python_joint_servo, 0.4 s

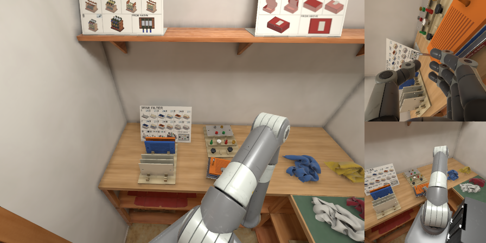R joints 74 67 -16 138 87 115 -62, 269 -373 1013, 83 -42 -37, -42 -5 -90, 18, tips 0 -22 176, 30 19 178, 0 19 178, -30 19 178. Torso joints 976. Base. Head -35 41. Camera 9 108 1853, 62 -43 -66, -57 -82 0
arm.servo_j([1.288, 1.163, -0.276, 2.400, 1.522, 2.002, -1.080])
arm.gripper.move(0.018)
arm.move_thumb(0.000, -0.022, 0.176)
arm.move_index(0.030, 0.019, 0.178)
arm.move_middle(0.000, 0.019, 0.178)
arm.move_ring(-0.030, 0.019, 0.178)
torso.move(0.976)
base.move(0.000, 0.000, 0.000)
head.move(-0.604, 0.720)

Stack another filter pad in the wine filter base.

arm.servo_j([1.091, 0.904, -0.420, 2.420, 1.289, 1.757, -1.127])
arm.move_middle(0.000, 0.020, 0.178)
arm.move_ring(-0.030, 0.020, 0.178)
